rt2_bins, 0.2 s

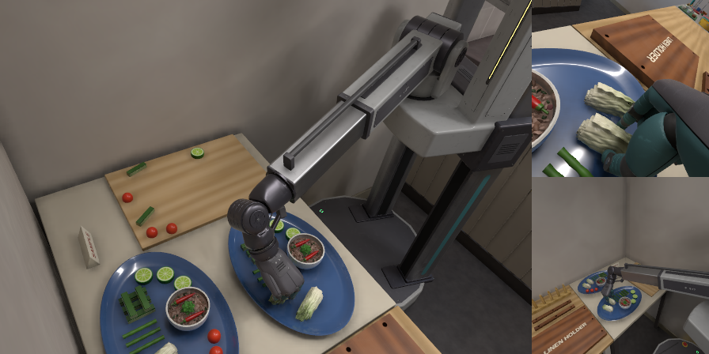R 552 445 33, -10 -9 -99, -49 87 -3, 9, tips 15 26 122, 15 68 123, 7 32 71, -8 28 64, -17 31 56. Base. Camera 804 892 879, -25 -67 -70, -96 26 9

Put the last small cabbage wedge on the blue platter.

0 129 129 125 128 128 128 255 127 122 130 127 132 129 128 128 128 128 128 128 128 128 128 128 128 128
